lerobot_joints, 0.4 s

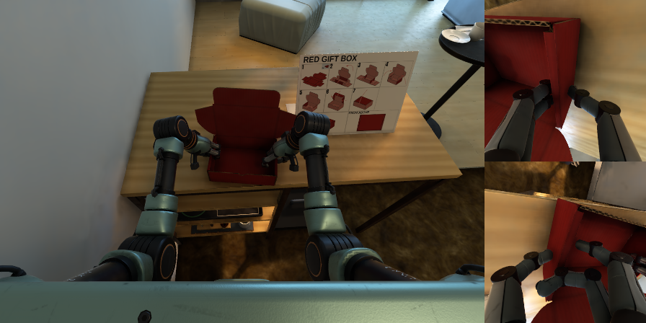R joints 19 -9 86 10 -97 -99, 543 -105 874, 12 32 -94, -25 93 28, 10, tips 0 -27 139, 12 23 145, -12 -21 95. L joints 18 -8 85 12 -85 -92, 578 108 869, 28 -34 -90, 12 94 -32, 4, tips 0 11 145, 12 -9 146, -12 -11 146. Torso joints 784. Base. Head 0 57. Camera 123 0 1532, 54 0 -84, 0 -100 0
{"right_j1.pos": 18.6, "right_j2.pos": -8.8, "right_j3.pos": 86.4, "right_j4.pos": 10.3, "right_j5.pos": -96.7, "right_j6.pos": -99.3, "right_grip.pos": 8, "right_thumb_x.pos": 0.0, "right_thumb_y.pos": -26.5, "right_thumb_z.pos": 138.6, "right_index_x.pos": 11.5, "right_index_y.pos": 23.3, "right_index_z.pos": 144.7, "right_middle_x.pos": -11.5, "right_middle_y.pos": -21.2, "right_middle_z.pos": 94.5, "left_j1.pos": 17.8, "left_j2.pos": -7.7, "left_j3.pos": 84.9, "left_j4.pos": 12.1, "left_j5.pos": -85.2, "left_j6.pos": -91.8, "left_grip.pos": 3, "left_thumb_x.pos": 0.0, "left_thumb_y.pos": 11.2, "left_thumb_z.pos": 144.9, "left_index_x.pos": 11.5, "left_index_y.pos": -9.4, "left_index_z.pos": 146.5, "left_middle_x.pos": -11.5, "left_middle_y.pos": -11.0, "left_middle_z.pos": 146.1, "t1.pos": 784.1, "forward.pos": 0.0, "left.pos": 0.0, "turn_left.pos": 0.0, "pan.pos": -0.1, "tilt.pos": 57.2}

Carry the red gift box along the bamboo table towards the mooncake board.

{"right_j1.pos": 18.6, "right_j2.pos": -8.7, "right_j3.pos": 86.1, "right_j4.pos": 10.4, "right_j5.pos": -96.5, "right_j6.pos": -99.3, "right_grip.pos": 6, "right_thumb_x.pos": 0.0, "right_thumb_y.pos": -24.9, "right_thumb_z.pos": 137.9, "right_index_x.pos": 11.5, "right_index_y.pos": 24.3, "right_index_z.pos": 145.1, "right_middle_x.pos": -11.5, "right_middle_y.pos": -22.8, "right_middle_z.pos": 103.3, "left_j1.pos": 17.9, "left_j2.pos": -7.7, "left_j3.pos": 84.7, "left_j4.pos": 12.4, "left_j5.pos": -85.1, "left_j6.pos": -91.8, "left_grip.pos": 0, "left_thumb_x.pos": 0.0, "left_thumb_y.pos": -9.5, "left_thumb_z.pos": 134.3, "left_index_x.pos": 11.5, "left_index_y.pos": 6.6, "left_index_z.pos": 138.8, "left_middle_x.pos": -11.5, "left_middle_y.pos": 7.9, "left_middle_z.pos": 137.1, "t1.pos": 784.2, "forward.pos": -0.1, "left.pos": 0.0, "turn_left.pos": 0.0, "pan.pos": -5.2, "tilt.pos": 55.3}
